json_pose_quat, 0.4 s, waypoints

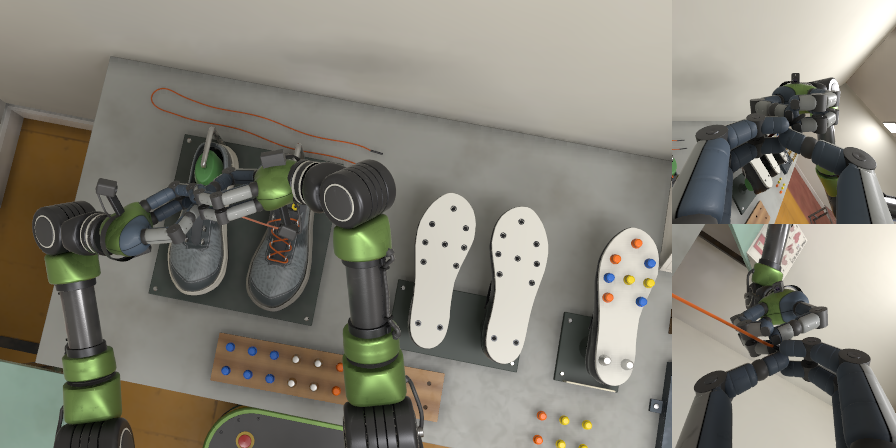R 621 169 432, -33 94 -11, -59 -12 80, 0, tips 0 -4 129, 12 4 132, -12 2 131. L 617 160 414, 49 -87 10, -63 -27 73, 0, tips 0 4 126, 12 -4 130, -12 -4 130. Base. Camera 489 -66 1452, 13 4 -99, 19 -98 -1
{"right": {"position": [0.621, 0.169, 0.432], "rotation": [0.101, -0.352, 0.655, 0.661], "gripper": 0.000, "thumb": [0.000, -0.004, 0.129], "index": [0.012, 0.004, 0.132], "middle": [-0.012, 0.002, 0.131]}, "left": {"position": [0.617, 0.160, 0.414], "rotation": [0.600, 0.666, -0.077, 0.436], "gripper": 0.000, "thumb": [0.000, 0.004, 0.126], "index": [0.012, -0.004, 0.130], "middle": [-0.012, -0.004, 0.130]}, "base": [0.000, 0.000, 0.000]}

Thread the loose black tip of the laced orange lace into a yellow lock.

{"right": {"position": [0.620, 0.171, 0.431], "rotation": [0.101, -0.351, 0.655, 0.662], "thumb": [0.000, 0.000, 0.127], "index": [0.012, -0.001, 0.129], "middle": [-0.012, -0.002, 0.129]}, "left": {"position": [0.616, 0.160, 0.414], "thumb": [0.000, 0.004, 0.127], "index": [0.012, -0.002, 0.129], "middle": [-0.012, -0.003, 0.129]}}
